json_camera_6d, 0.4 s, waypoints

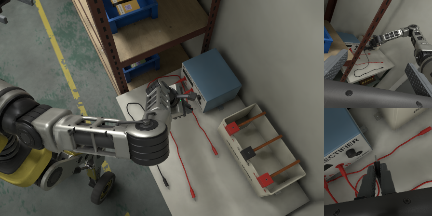R 98 3 988, 54 26 80, 11 92 -37, 11. L -457 -308 818, 92 37 -9, -34 70 -63, 110. Base. Camera 1027, -1 -38 -92
{"right": {"position": [0.098, 0.003, 0.988], "rotation": [0.836, -0.286, -0.468, 0.106, 0.922, -0.373], "gripper": 0.011}, "left": {"position": [-0.457, -0.308, 0.818], "rotation": [0.170, -0.612, -0.773, -0.343, 0.698, -0.628], "gripper": 0.110}, "base": [0.000, 0.000, 0.000]}

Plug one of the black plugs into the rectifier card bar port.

{"right": {"position": [0.097, 0.000, 1.044], "rotation": [0.781, -0.505, -0.367, 0.384, 0.852, -0.355], "gripper": 0.000}, "left": {"position": [-0.457, -0.308, 0.818], "rotation": [0.169, -0.612, -0.772, -0.344, 0.698, -0.628], "gripper": 0.110}, "base": [0.000, 0.000, 0.000]}
